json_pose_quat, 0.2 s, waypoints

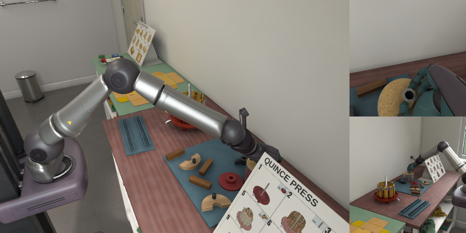R 740 -245 107, 27 33 -91, 77 -64 0, 11, tips 20 27 108, 18 63 109, 6 45 63, -10 43 56, -22 42 51. Base. Camera 222 -763 736, 30 79 -53, 92 -38 -5
{"arm": {"position": [0.740, -0.245, 0.107], "rotation": [0.093, -0.884, -0.415, -0.195], "gripper": 0.011, "thumb": [0.020, 0.027, 0.108], "index": [0.018, 0.063, 0.109], "middle": [0.006, 0.045, 0.063], "ring": [-0.010, 0.043, 0.056], "little": [-0.022, 0.042, 0.051]}, "base": [0.000, 0.000, 0.000]}

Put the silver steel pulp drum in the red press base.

{"arm": {"position": [0.740, -0.246, 0.112], "rotation": [0.092, -0.884, -0.414, -0.195], "gripper": 0.000, "thumb": [0.023, 0.048, 0.098], "index": [0.022, 0.043, 0.096], "middle": [0.006, 0.044, 0.063]}}
